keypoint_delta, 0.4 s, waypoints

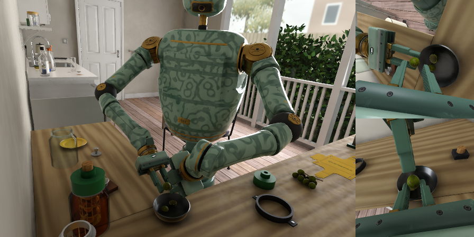R -9 441 611, 51 48 -72, -82 0 -58, 23. L 10 407 585, -37 74 56, 43 67 -61, 35. Base. Camera 1304, 2 32 95, 100 -7 0

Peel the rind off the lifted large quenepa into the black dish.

R500500500497500497504500502 L492515510502499501502499501 B500500500
